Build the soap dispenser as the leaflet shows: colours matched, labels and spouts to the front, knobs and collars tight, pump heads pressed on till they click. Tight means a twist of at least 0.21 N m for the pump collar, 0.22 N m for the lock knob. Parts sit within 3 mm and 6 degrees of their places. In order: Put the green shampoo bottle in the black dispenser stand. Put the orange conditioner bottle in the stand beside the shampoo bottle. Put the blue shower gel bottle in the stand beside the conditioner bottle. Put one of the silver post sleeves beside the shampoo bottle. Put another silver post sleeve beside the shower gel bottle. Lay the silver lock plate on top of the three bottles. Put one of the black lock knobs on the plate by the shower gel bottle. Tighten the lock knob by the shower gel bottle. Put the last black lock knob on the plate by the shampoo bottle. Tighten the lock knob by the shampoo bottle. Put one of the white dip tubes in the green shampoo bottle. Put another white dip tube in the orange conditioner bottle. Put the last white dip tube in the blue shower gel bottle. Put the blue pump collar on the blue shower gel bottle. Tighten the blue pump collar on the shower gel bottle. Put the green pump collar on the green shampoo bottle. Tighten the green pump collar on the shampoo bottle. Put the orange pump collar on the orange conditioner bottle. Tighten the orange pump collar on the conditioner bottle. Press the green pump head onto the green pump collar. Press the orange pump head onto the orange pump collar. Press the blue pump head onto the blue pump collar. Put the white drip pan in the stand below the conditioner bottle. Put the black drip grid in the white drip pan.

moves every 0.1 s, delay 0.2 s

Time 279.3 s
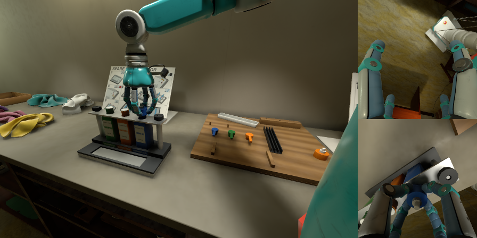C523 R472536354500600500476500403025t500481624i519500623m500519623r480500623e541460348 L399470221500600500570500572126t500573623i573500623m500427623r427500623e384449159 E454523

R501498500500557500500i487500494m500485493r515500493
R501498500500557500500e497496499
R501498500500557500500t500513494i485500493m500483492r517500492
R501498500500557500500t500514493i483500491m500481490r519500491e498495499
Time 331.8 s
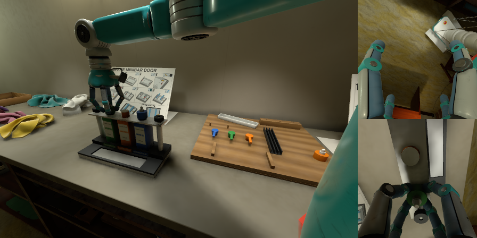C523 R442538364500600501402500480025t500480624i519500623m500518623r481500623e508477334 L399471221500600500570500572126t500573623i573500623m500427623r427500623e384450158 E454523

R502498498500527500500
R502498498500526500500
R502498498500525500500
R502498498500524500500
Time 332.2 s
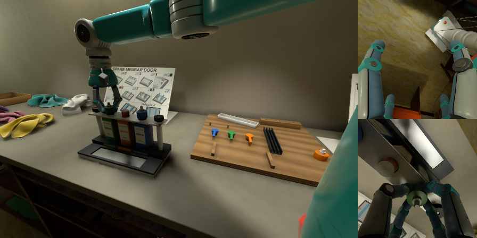C523 R442538364500600500405500530025t500480624i519500623m500519623r481500623e508476334 L399471221500600500570500572126t500573623i573500623m500427623r427500623e384450158 E454523

R501498499500498500500
Ri481499490m499480489r522499488
hold
Ri481499490m499480490r521499489
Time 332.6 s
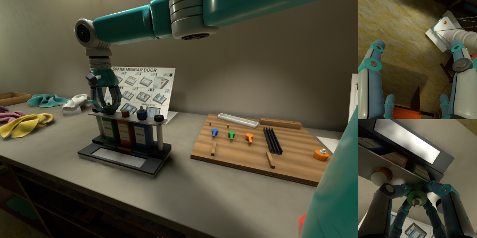C523 R442538364500600501415500553025t500480624i520500623m500519623r481500623e508477334 L399471221500600500570500572126t500573623i573500623m500427623r427500623e384450158 E454523

Rm499480490r521499489
R501498499500501500500m499480490r521499489
R501498499500509500500m499480490r521499489
R501498499500519500500m498480490r521499489
R501498499500516500500i481499490m498480489r521499488
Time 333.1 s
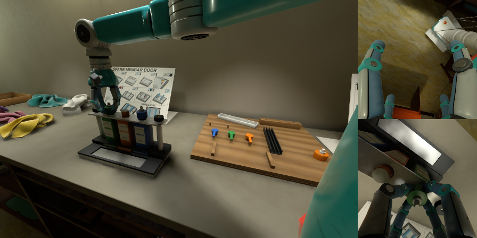C523 R442538364500600501413500550025t500480624i520500623m500519623r481500623e508477334 L399471221500600500570500572126t500573623i573500623m500427623r427500623e384450158 E454523

R501498499500508500500i480499490m498480489r522499488
Ri480499490m498480489r522499488
Ri480499490m498480489r522499488
Rt500514494i483499492m498482491r519499491
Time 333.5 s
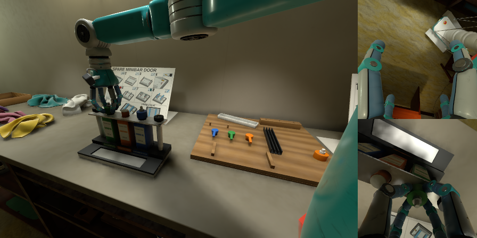C523 R442538364500600500424500565026t500480624i520500623m500519623r481500623e507477333 L399471221500600500570500572126t500573623i573500623m500427623r427500623e384450158 E454523

Rt500506498i493500497m499492497r508500497
Rt500499500i501500500m500501500r499500500
Rt500498500i502500500m500502500r498500500
R501499499t500497500i503500500m500502500r498500500
Rt500496500i504500500m500503500r497500500
Rt500494499i506500500m500507499r493500499
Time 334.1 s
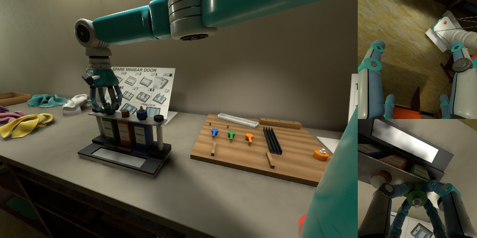C523 R442538364500600500424500565030t500478624i522500623m500521624r478500624e507477334 L399471221500600500570500572126t500573623i573500623m500427623r427500623e384450158 E454523

Rt500496499i504500500
Rm500504500r496500500
Rr499500500
hold
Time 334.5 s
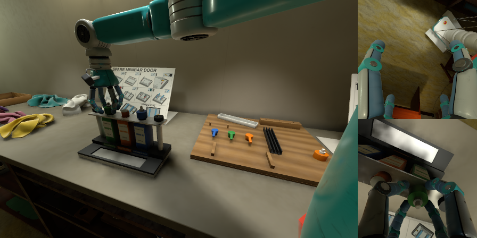C523 R442538364500600500425500566041t500473623i527500623m500526623r473500623e507477334 L399471221500600500570500572126t500573623i573500623m500427623r427500623e384450158 E454523

hold
R501497499
R501494499
R501491500
R500486499
R500482499
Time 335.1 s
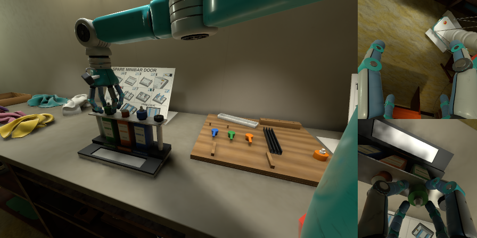C523 R442537364500600500425500566043t500472623i527500623m500528623r472500623e508477334 L399471221500600500570500572126t500573623i573500623m500427623r427500623e384450158 E454523

R501485499
R501493499
hold
hold
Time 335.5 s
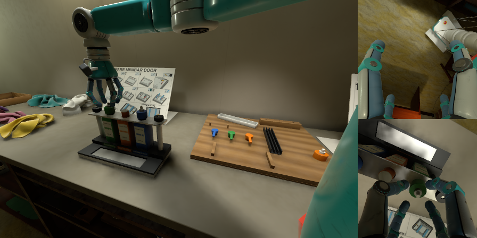C523 R442532364500600501425500566043t500472623i527500623m500528623r472500623e508474334 L399471221500600500570500572126t500573623i573500623m500427623r427500623e384450158 E454523

hold
R506486499t500498500i503500500m500502500r498500500
R514474498t500497500
R529473496r498500500e538482523
R543480493e552483526
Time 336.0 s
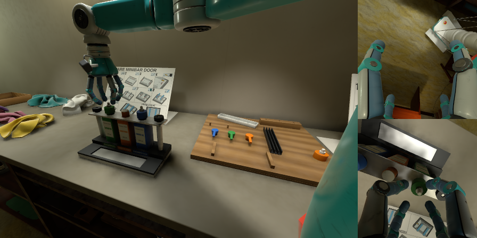C523 R444528364500600500425500566044t500471623i529500623m500529624r471500623e509473335 L399471221500600500570500572126t500573623i573500623m500427623r427500623e384450158 E454523

R553489493
R558497492
R559502492
R559506491
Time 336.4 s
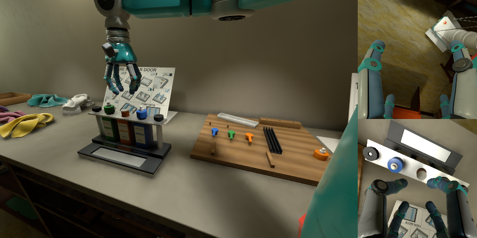C523 R459521362500600501425499566047t500469623i530500623m500530624r470500623e530466346 L399470221500600500570500572126t500573623i573500623m500427623r427500623e384450158 E454523

R560509491
R559510492
R558511492500500500500e555492493
R557512492
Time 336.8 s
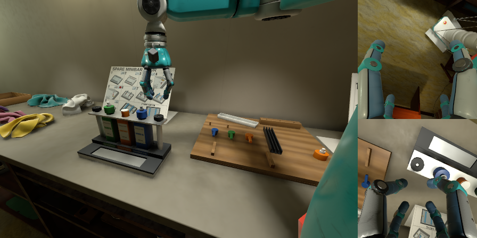C523 R485524358500600501425499566048t500469623i530500623m500530624r470500623e557465349 L399470221500600500570500572126t500573623i573500623m500427623r427500623e384450158 E454523

R558513492
R558513492
R557513492
R557513492
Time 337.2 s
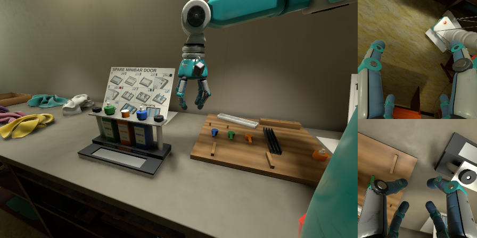C523 R513532354499600501425499566048t500469623i530500623m500530624r470500623e581462345 L399471221500600500570500572126t500573623i573500623m500427623r427500623e384450158 E454523

R557513492
R557513492
R557513492
R557513492
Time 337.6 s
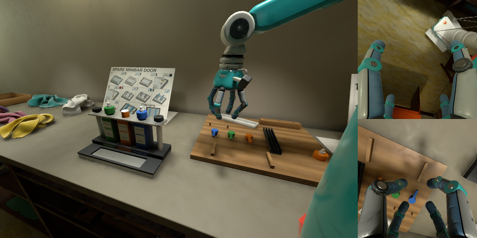C523 R535537351499600501425499566048t500469623i530500623m500530624r470500623e600455333 L399471221500600500570500572126t500573623i573500623m500427623r427500623e384450158 E454523

R557513492
R557513492e516483471
R557513492
R557513492
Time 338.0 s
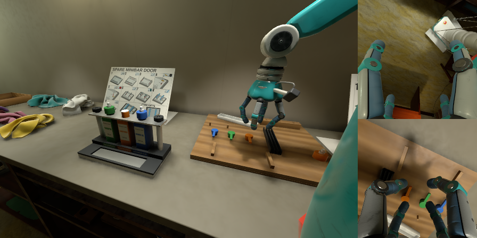C523 R563544347499600500425499566048t500469623i530500623m500530624r470500623e611446319 L399471221500600500570500572126t500573623i573500623m500427623r427500623e384450158 E454523

R558513492
R557513492
R556512492
R554512493
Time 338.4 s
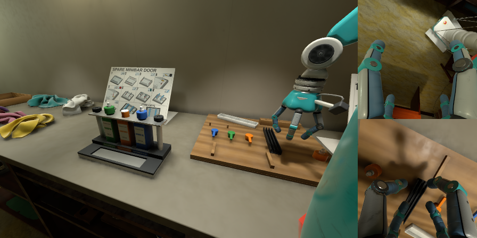C523 R588551343499600500425499566048t500469623i530500623m500530624r470500623e615440309 L399471221500600500570500572126t500573623i573500623m500427623r427500623e384450158 E454523

R545510494
R533507495
R519503497
hold
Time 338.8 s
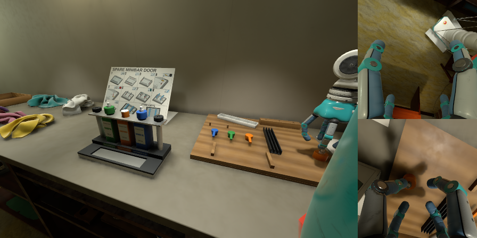C523 R608556341499600501425499567048t500469623i530500623m500530624r470500623e616439306 L399471221500600500570500572126t500573623i573500623m500427623r427500623e384450158 E454523

hold
hold
hold
R500499500500499500500
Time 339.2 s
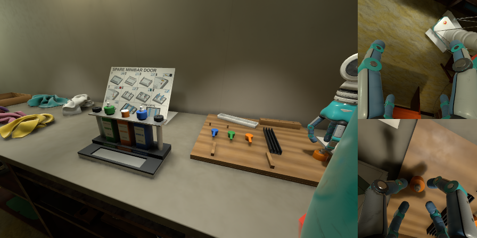C523 R613557340500600501425499566048t500469623i530500623m500530624r470500623e617439306 L399471221500600500570500572126t500573623i573500623m500427623r427500623e384450158 E454523

R500502500
R500509502
R500515503
R500518503
R500517501
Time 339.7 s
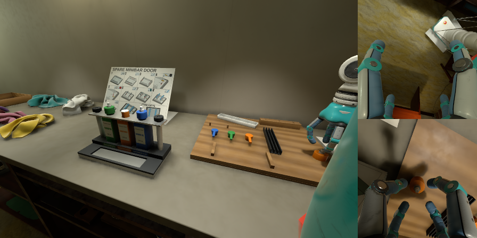C523 R613559340500600501425499566048t500469623i530500623m500530624r470500623e616441308 L399471221500600500570500572126t500573623i573500623m500427623r427500623e384450159 E454523

R500513500
R501508500
R500503500
hold
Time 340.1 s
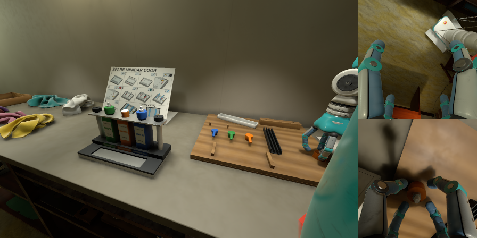C523 R613566341500600501425499566048t500469623i530500623m500530624r470500623e615446314 L399471221500600500570500572126t500573623i573500623m500427623r427500623e384450158 E454523

hold
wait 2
R500499500
R499499500
hold
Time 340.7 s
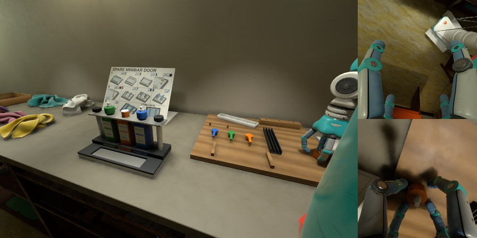C523 R613568341500600501425499566048t500469623i530500623m500530624r470500623e614446315 L399471221500600500570500572126t500573623i573500623m500427623r427500623e384450158 E454523

hold
Rt500502500i497500500m500497500r503500500
Rt500505500i494500500m500494500r506500500
hold
Rt500505500i494500500m500494500r506500500
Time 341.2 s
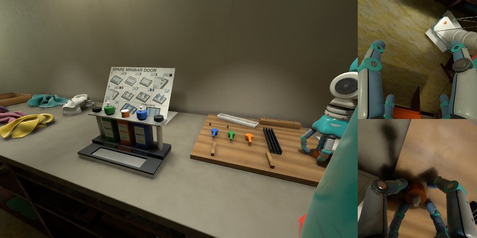C523 R612568341500600501425499566047t500469623i530500623m500530624r470500623e614447315 L399471221500600500570500572126t500573623i573500623m500427623r427500623e384450158 E454523

Rt500505500i494500500m500494500r506500500
Rt500505500i494500500m500494500r506500500
Rt500505500i494500500m500494500r506500500
Rt500501500i499500499r501500499
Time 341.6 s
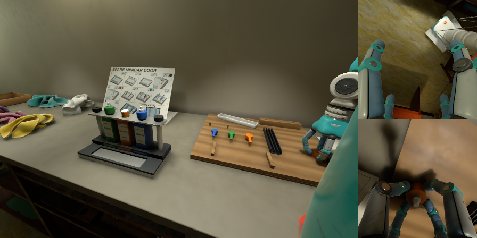C523 R612568341500600501425499566034t500476623i523500624m500523624r477500624e614447315 L399471221500600500570500572126t500573623i573500623m500427623r427500623e384450158 E454523

Rt500505498i492500496m500492496r508500496
Rt500510495i484500492m500485492r516500492
Rt500514493i479500489m500480489r521500489
Ri480500490r520500490
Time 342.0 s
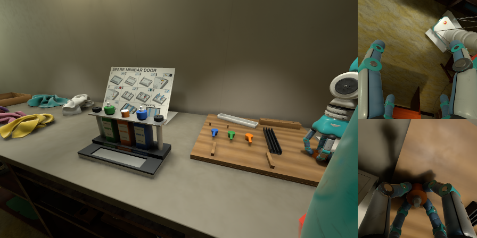C523 R612568341500600501425499566027t500478623i520500623m500519623r480500623e614447315 L399471221500600500570500572126t500573623i573500623m500427623r427500623e384450158 E454523

hold
hold
R490492501500494500500
R478485502500486500500
R463481502500477499500
